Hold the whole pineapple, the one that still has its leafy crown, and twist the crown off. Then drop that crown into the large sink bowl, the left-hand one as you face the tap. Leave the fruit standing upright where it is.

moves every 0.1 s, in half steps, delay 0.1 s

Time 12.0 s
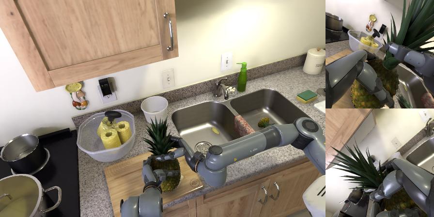C539 R477673396401514503504501600060t519506626i527588625m506578625r484581621e606663395 L475696396555543572579501439096t518524617i528400624m506394624r482393621e459712265

R501498510502458500500e553514515 Li499529502r500510503
R499498510502458500500 Li499530502m500523501r500510503
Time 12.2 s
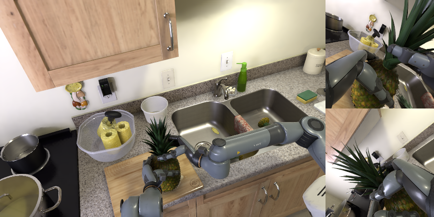C539 R477673396401514493493501600060t518506626i527588625m506578625r484581621e609663396 L475696396555543571579501439096t518524617i528400624m506394624r482393621e459712265

R499500512502458500500t499532498i499482500 Li499530502r500511503
R499500510504460500500 Lt495473508i499530502r500511503
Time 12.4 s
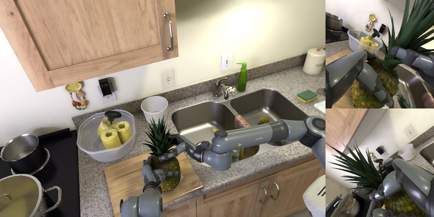C539 R477673396404514474474501597060t518506626i527588625m506578625r484581621e615664397 L475696396556543571579500438096t517523617i528400624m506394624r482393621e459712265

R497500510502462500500 Li499530502r500511503
R495500510502462502500 Li499530502r500511503
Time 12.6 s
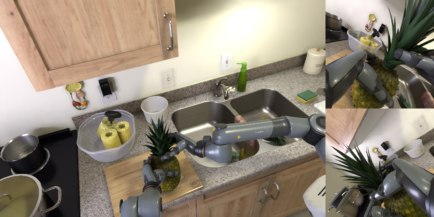C539 R477673396409515461461502592060t518506626i527588625m506578625r484581621e617659396 L475696396556543571578500438096t517524617i528400624m506394624r482393621e459712266

R495500512502464502500 Lt496473508i499529502r499511503
R493498513504464502500 Li499529502r499511503
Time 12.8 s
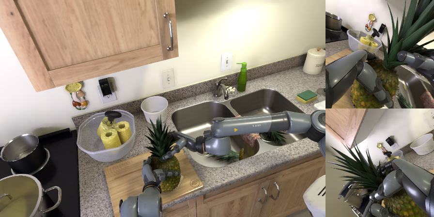C539 R477673396415514449449502586060t518506626i527587625m506578625r484581621e615651393 L475696396556543571578500438096t516524617i528400624m506394624r482393621e459712266

R493498513504464502500 Li499529502r499511503
R493498513502464502500 Li499529502r499511503
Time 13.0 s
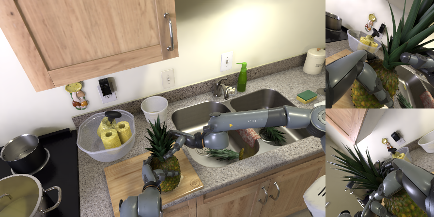C539 R477673396423514438437501578060t518505626i527587626m506577625r484581621e610643389 L475696396556543571578500438096t517523617i528400624m506394625r482393621e459712266

R493496513502464502500t498533498i500484500 Lt496473508i500530502r499511503
R493496513504464502500 Li500530502r499511503
